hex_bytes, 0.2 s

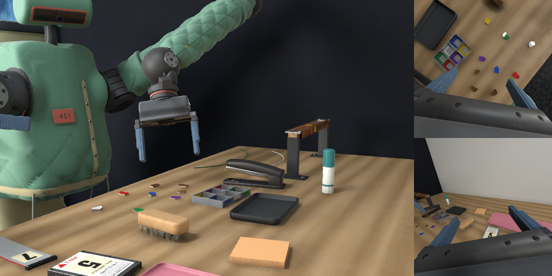R -274 58 571, 100 9 -2, 0 -17 -98, 110. L -84 168 935, 11 92 -38, -99 14 4, 110. Camera 258, 0 14 99, 100 1 0

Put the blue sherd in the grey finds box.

8008008018008008000007FE90B7E57607B76A4000
